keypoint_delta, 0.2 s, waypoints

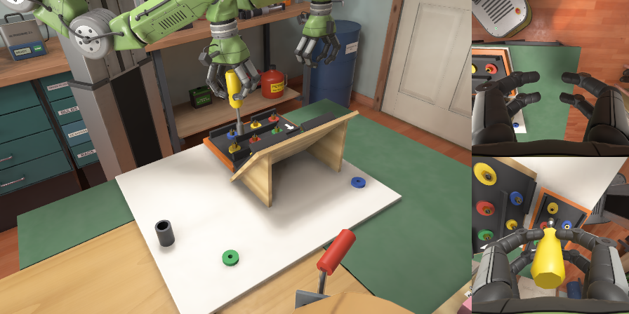R -27 349 738, 8 100 -3, -82 8 56, 14, tips 19 -15 130, 18 15 130, -18 14 131, -18 -16 131. L 221 372 970, 0 100 0, 86 0 51, 30, tips 18 23 131, 18 -23 131, -18 -22 130, -18 23 131. Base. Camera 529, -4 59 81, 100 7 0

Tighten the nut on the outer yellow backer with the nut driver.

R483501497497500515513499480t500505497i500487492m500488493r500514492 L500500500504500502496500498t500500500i500500501m500499501r500500501 B500500500
